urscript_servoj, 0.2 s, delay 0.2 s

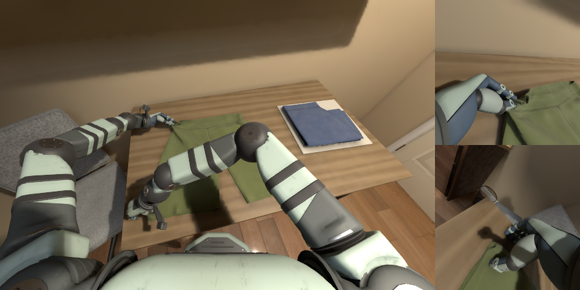R joints 92 -21 69 90 33 6 -80, 250 256 792, 0 -1 -100, -16 99 -1, 57, tips 13 4 104, 18 74 106, 4 74 105, -11 75 102. L joints 87 40 53 57 -4 -30 0, 660 216 826, -1 -88 -47, -93 -17 33, 0, tips 9 -33 105, 18 -40 105, 3 -43 107, -10 -38 102. Torso joints 680. Base. Head 0 55. Camera 127 3 1402, 57 0 -82, 0 -100 0
servoj([1.5976, -0.3723, 1.2104, 1.5724, 0.5782, 0.1056, -1.3895]) # right
rq_move(74) # right
set_thumb([0.013, 0.004, 0.104]) # right
set_index([0.018, 0.074, 0.106]) # right
set_middle([0.004, 0.074, 0.105]) # right
set_ring([-0.011, 0.075, 0.102]) # right
servoj([1.5165, 0.6980, 0.9299, 0.9957, -0.0729, -0.5159, 0.0026]) # left
rq_move(255) # left
set_thumb([0.009, -0.033, 0.105]) # left
set_index([0.018, -0.040, 0.105]) # left
set_middle([0.003, -0.043, 0.107]) # left
set_ring([-0.010, -0.038, 0.102]) # left
set_torso([0.680])
set_base([0.000, 0.000, 0.0000])
set_head([0.0016, 0.9604])

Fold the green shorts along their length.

servoj([1.6007, -0.3729, 1.2112, 1.5726, 0.5800, 0.1023, -1.3871]) # right
set_index([0.018, 0.074, 0.105]) # right
set_ring([-0.010, 0.075, 0.102]) # right
servoj([1.5168, 0.6980, 0.9299, 0.9947, -0.0726, -0.5171, 0.0028]) # left
set_thumb([0.017, -0.066, 0.087]) # left
set_index([0.015, -0.020, 0.095]) # left
set_middle([0.004, -0.030, 0.100]) # left
set_ring([-0.010, -0.039, 0.103]) # left
set_base([0.000, 0.000, -0.0001])
